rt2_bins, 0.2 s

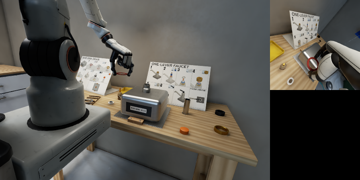R 516 45 1036, 0 -1 -100, 33 -95 1, 40, tips 21 23 176, 22 106 178, 9 63 91, -14 59 82, -31 59 74. Base. Camera -199 -335 1181, 88 36 -29, 39 -92 5

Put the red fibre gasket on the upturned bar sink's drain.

0 125 87 142 127 129 129 208 128 128 128 128 128 128 128 128 128 128 128 128 128 128 128 128 128 128
